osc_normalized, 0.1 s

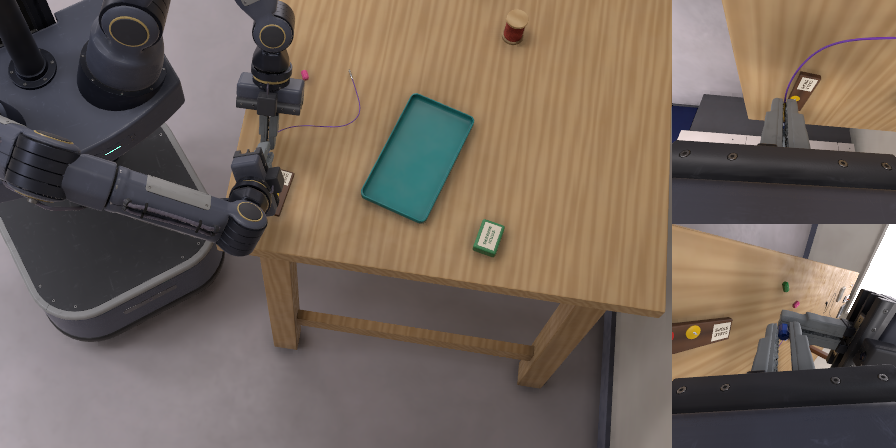R 369 286 887, -68 53 -50, -58 4 82, 11. L 345 304 877, 39 -31 -87, 62 79 0, 3. Camera 1112 -21 2438, -33 21 -92, 50 87 1

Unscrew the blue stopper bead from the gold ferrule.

[0.002, 0.001, -0.001, 0.234, -0.188, 0.172, 1.00, 0.000, 0.000, 0.000, 0.000, 0.000, 0.000, 0.99]
